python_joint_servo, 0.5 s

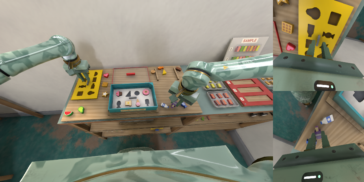R joints 110 55 -119 133 -124 84 -82, 361 -225 57, 0 0 -100, 69 72 0, 19. L joints 91 45 -89 85 116 -101 71, 555 282 65, 0 0 -100, 0 100 0, 22. Torso joints 285. Base. Camera 159 -5 488, 56 -4 -83, -7 -100 0
right.servo_j([1.918, 0.965, -2.085, 2.323, -2.168, 1.461, -1.436])
right.gripper.move(0.019)
left.servo_j([1.581, 0.788, -1.557, 1.478, 2.017, -1.769, 1.240])
left.gripper.move(0.022)
torso.move(0.285)
base.move(0.000, 0.000, 0.000)

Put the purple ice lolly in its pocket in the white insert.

right.servo_j([1.977, 0.546, -1.949, 2.148, -1.958, 1.480, -1.879])
right.gripper.move(0.014)
left.servo_j([1.581, 0.788, -1.557, 1.480, 2.017, -1.769, 1.242])
